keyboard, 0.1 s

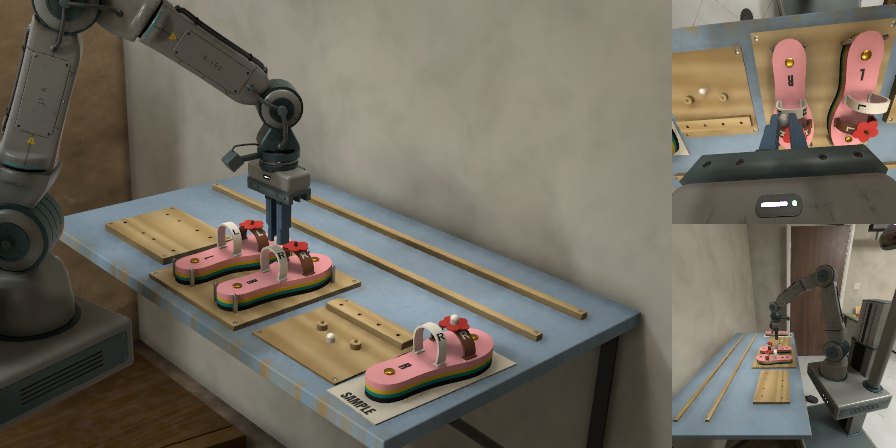R -80 600 1467, 0 100 -1, -66 1 75, 13. Base. Camera 719, 1 37 93, 100 -3 0

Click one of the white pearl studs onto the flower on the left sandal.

> a9 w22 x13
